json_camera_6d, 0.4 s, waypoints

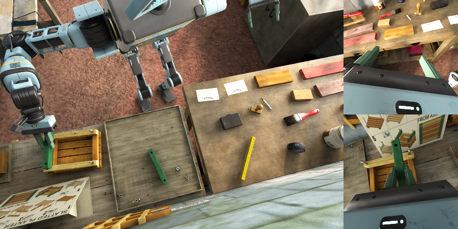R -491 124 797, 7 88 47, -99 12 -7, 21. L 458 -461 1003, 24 93 30, -93 13 33, 110. Base. Camera 964, 3 -33 -94
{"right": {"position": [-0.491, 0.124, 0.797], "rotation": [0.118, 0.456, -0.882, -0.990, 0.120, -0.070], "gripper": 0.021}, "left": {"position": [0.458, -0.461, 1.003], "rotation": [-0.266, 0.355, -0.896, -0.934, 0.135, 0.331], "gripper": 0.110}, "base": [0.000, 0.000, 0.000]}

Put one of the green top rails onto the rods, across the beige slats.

{"right": {"position": [-0.500, 0.126, 0.798], "rotation": [0.118, 0.456, -0.882, -0.990, 0.118, -0.071], "gripper": 0.000}, "left": {"position": [0.458, -0.460, 1.003], "rotation": [-0.266, 0.355, -0.896, -0.934, 0.135, 0.331], "gripper": 0.110}, "base": [0.000, 0.000, 0.000]}
